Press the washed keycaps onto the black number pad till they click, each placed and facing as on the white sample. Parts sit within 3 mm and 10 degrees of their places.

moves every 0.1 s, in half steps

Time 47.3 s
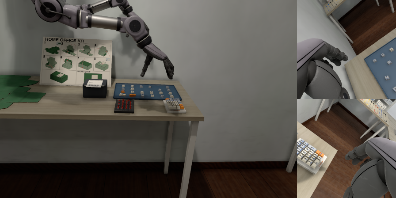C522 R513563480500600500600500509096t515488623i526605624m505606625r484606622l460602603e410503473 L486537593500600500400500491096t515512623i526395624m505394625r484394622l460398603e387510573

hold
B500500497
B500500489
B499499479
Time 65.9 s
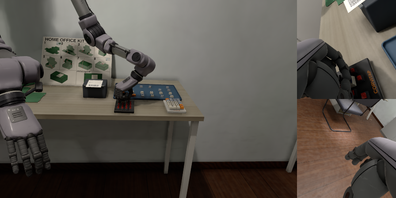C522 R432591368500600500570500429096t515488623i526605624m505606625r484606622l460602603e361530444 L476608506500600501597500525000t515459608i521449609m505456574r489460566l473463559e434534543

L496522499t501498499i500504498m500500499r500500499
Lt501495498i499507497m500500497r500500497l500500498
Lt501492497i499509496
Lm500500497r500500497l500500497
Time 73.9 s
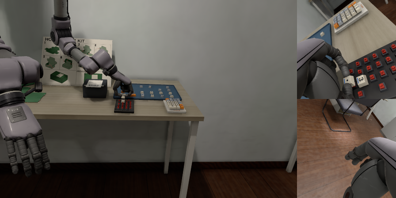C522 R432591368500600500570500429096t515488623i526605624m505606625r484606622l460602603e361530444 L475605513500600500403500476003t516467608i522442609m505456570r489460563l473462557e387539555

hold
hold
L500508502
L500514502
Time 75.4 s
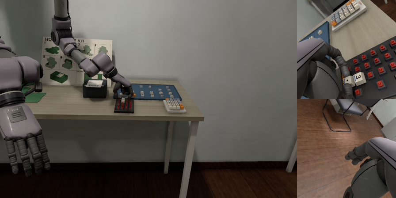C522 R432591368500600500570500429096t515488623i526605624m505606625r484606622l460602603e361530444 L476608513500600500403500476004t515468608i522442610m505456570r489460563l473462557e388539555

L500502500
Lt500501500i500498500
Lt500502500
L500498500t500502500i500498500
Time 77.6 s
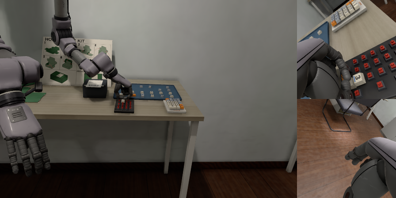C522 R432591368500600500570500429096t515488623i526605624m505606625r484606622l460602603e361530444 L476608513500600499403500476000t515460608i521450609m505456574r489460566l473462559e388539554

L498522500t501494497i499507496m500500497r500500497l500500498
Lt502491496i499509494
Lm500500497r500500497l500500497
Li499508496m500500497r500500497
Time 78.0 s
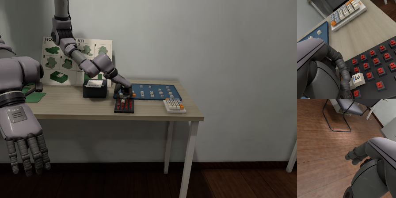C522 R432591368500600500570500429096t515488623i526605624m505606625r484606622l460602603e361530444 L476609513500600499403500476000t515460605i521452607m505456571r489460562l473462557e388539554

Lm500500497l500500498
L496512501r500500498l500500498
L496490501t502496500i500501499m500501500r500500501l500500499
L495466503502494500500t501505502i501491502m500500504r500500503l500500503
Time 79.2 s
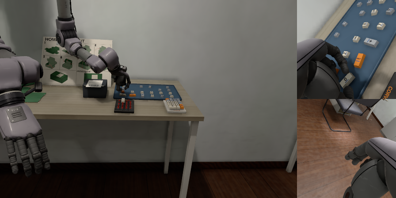C522 R432591368500600500570500429096t515488623i526605624m505606625r484606622l460602603e361530444 L472602531501600499464499407012t515472608i523435610m505457574r489460566l473462560e395540553

L493512545502432501500
L493518539502442501500
L496526526500458502500
L498530517500476502500
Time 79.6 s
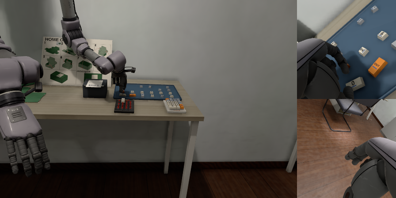C522 R432591368500600500570500429096t515488623i526605624m505606625r484606622l460602603e361530444 L471607538500600500499500400012t515472608i523435610m505457574r489460566l473462560e403540554

L499520506500490500500
hold
L502500500500500500500
hold
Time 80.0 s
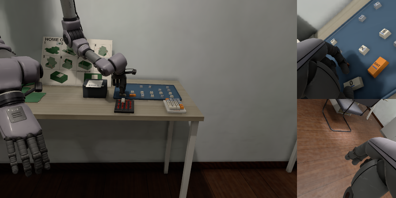C522 R432591368500600500570500429096t515488623i526605624m505606625r484606622l460602603e361530444 L471608538500600500502500400012t515472608i523435610m505457574r489460566l473462560e404540554

L500502500
L498510500
L498518500
L500520500
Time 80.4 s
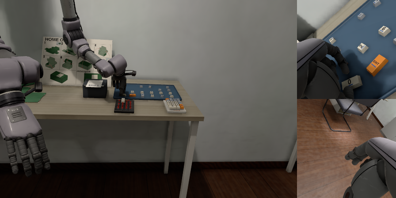C522 R432591368500600500570500429096t515488623i526605624m505606625r484606622l460602603e361530444 L471611539500600500502500400012t515472608i523435610m505457574r489460566l473462560e404540553

L500516500t500497500i500502500
L500510500t500494500i499505500
L498506500
Li499505500
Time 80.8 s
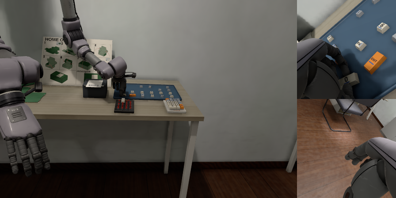C522 R432591368500600500570500429096t515488623i526605624m505606625r484606622l460602603e361530444 L471613538500600500502500400004t515467609i522440610m505457574r489460566l473462560e404540552

Li499505500
Lt500503500i500501500
Lt500501499i500501499m500500499r500500499l500500499
Lm500500498r500500498l500500498
Lt501498499i500503499m500500497
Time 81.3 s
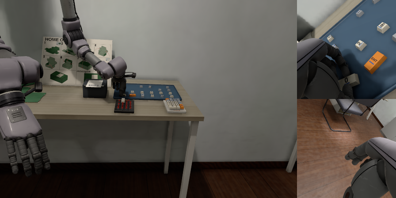C522 R432591368500600500570500429096t515488623i526605624m505606625r484606622l460602603e361530444 L471613539500600500502500400005t515469608i522442609m505457573r489460565l473462559e404540552

Lr500500498l500500498
Lt500498500
L502496500500502500500m500500499
L501480498500506500500
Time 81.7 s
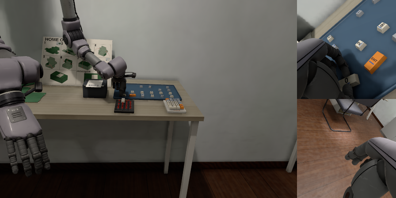C522 R432591368500600500570500429096t515488623i526605624m505606625r484606622l460602603e361530444 L471613538500600500501500400004t515468608i522443610m505457571r489460563l473462557e404540552

L503462495500516500500
L505460488500536500500
L508466482500558500500
L509476477500570500500
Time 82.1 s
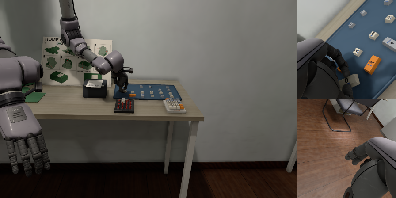C522 R432591368500600500570500429096t515488623i526605624m505606625r484606622l460602603e361530444 L472605536500600500478500403004t515468608i522443610m505457570r489460563l473462557e399540555

L509484477500574500500
L511488477500574498500
L511490477500574498500
L509494477500574500500
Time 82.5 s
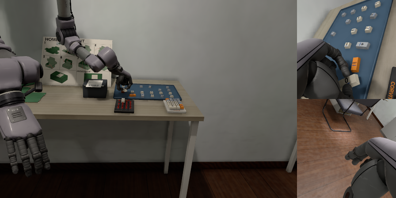C522 R432591368500600500570500429096t515488623i526605624m505606625r484606622l460602603e361530444 L474602531500600500432500427004t515468608i522443610m505457570r489460563l473462557e392538560

L511496477500574500500
L511498477498574499500
L511500477498574499500
L511500477498576500500
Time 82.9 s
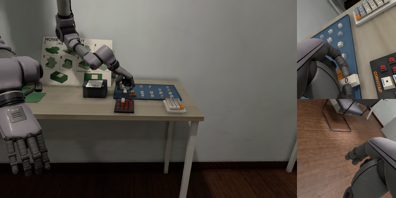C522 R432591368500600500570500429096t515488623i526605624m505606625r484606622l460602603e361530444 L477602527500600501404500471004t515468608i522443610m505457570r489460563l473462557e389535568

L511500477498576500500
L511500477498574500500
L509500477498572500500
L511500477498574500500
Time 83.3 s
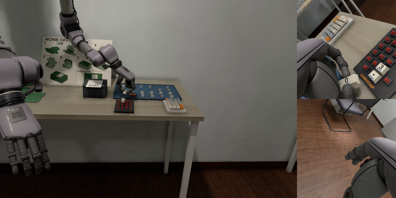C522 R432591368500600500570500429096t515488623i526605624m505606625r484606622l460602603e361530444 L479602522500600501403500524004t515468608i522443610m505457570r489460563l473462557e393532577

L513502476498574500500
L513502476498576500500
L511502477498574500500
L511502477498572500500
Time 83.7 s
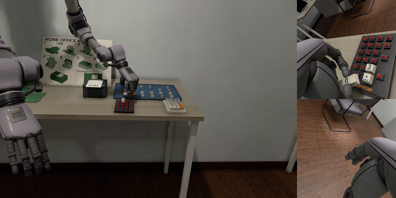C522 R432591368500600500570500429096t515488623i526605624m505606625r484606622l460602603e361530444 L481602517501600501428500570004t515468608i522443610m505457570r489460563l473462557e404528583

L511502477499570502500
L511502479499562502500
L508504484499552502500
L506512490499536502500
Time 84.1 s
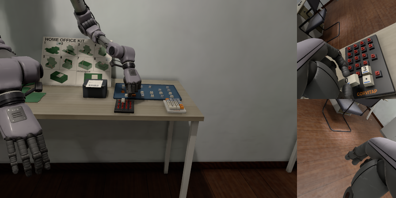C522 R432591368500600500570500429096t515488623i526605624m505606625r484606622l460602603e361530444 L483603513501600500465500594004t515468608i522443610m505457570r489460563l473462557e416526583

L502516493499520502500
L501512496499510502500
hold
hold
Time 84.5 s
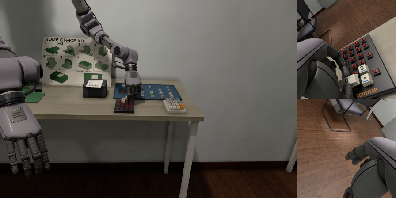C522 R432591368500600500570500429096t515488623i526605624m505606625r484606622l460602603e361530444 L483605512500600499475500597004t515468608i522443610m505457570r489460563l473462557e419527581

L500506502
L500512500
L500514500
L500510500
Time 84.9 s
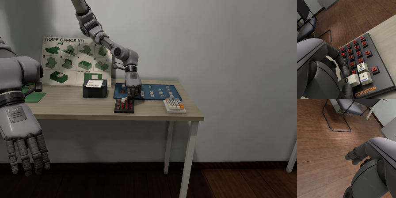C522 R432591368500600500570500429096t515488623i526605624m505606625r484606622l460602603e361530444 L483607512500600499475500597004t515468608i522443610m505457570r489460563l473462557e419527580

hold
L500502500
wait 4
L500502500i500501499
Lt500499500i500501500
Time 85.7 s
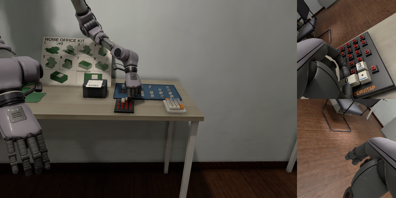C522 R432591368500600500570500429096t515488623i526605624m505606625r484606622l460602603e361530444 L483608512500600500475500597004t515468608i522443610m505457570r489460563l473462557e419528580

L500502500t500501500i500499500
hold
Lt500502500i500499500
Li500499500
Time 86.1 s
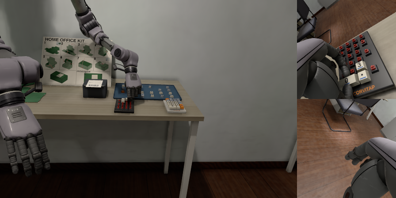C522 R432591368500600500570500429096t515488623i526605624m505606625r484606622l460602603e361530444 L483608512500600500475500597006t515470609i522442610m505457570r489460563l473462557e419528580

Lt500502500i500496500m500500501r500500501
L500492500t500501500m500500502r500500502l500500502
L500486500t501500500m500500503r500500502
L500488500r500500502l500500502
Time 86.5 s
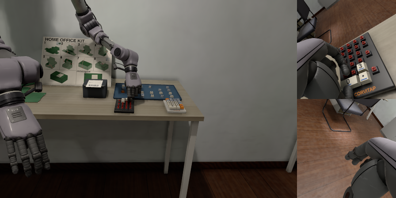C522 R432591368500600500570500429096t515488623i526605624m505606625r484606622l460602603e361530444 L483607512500600499474500597009t515471609i522438610m505457572r489460565l473462558e419527580

Lt500499500m500500502
Ll500500501
hold
Lt500498500i500502500
L500498500t500495500i499505500
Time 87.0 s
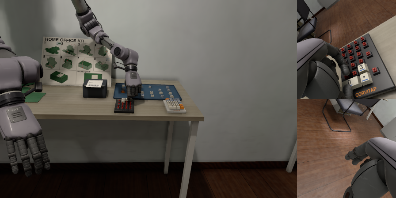C522 R432591368500600500570500429096t515488623i526605624m505606625r484606622l460602603e361530444 L483606512500600499475500597006t515469609i522439610m505457574r489460566l473462559e419527581

L500498502i499505500
Lt500496500i499505500
Lt500497500i499506500
L500502500i499506500
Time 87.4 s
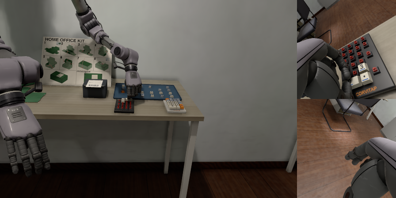C522 R432591368500600500570500429096t515488623i526605624m505606625r484606622l460602603e361530444 L483606512500600500475500597000t515464609i521446610m505457574r489460566l473462559e419527581

L500506500t500497500i499505500
L500510498t500496500
L500514498t500496499i500501499
L500516500t500495499i500501499
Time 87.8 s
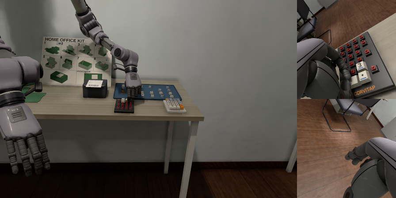C522 R432591368500600500570500429096t515488623i526605624m505606625r484606622l460602603e361530444 L483608512500600499475501597000t515460608i521450610m505457574r489460566l473462559e419528580

L500516500t501498499i500503498
L498518500t501495498i500506497m500500498r500500498l500500498
L498522500t501492496i499509495m500500497r500500497
Li499509495m500500497r500500497l500500497
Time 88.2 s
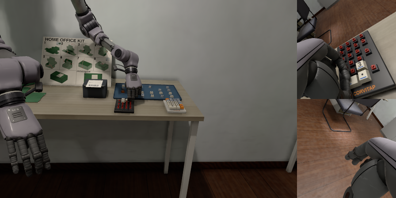C522 R432591368500600500570500429096t515488623i526605624m505606625r484606622l460602603e361530444 L484609512500600499475501597000t515460606i521452607m505457572r489460563l473462558e419528579

L497518503502500500500m500500497r500500497
Lm500500497r500500497l500500498
Lm500500497r500500497l500500498
L497514503
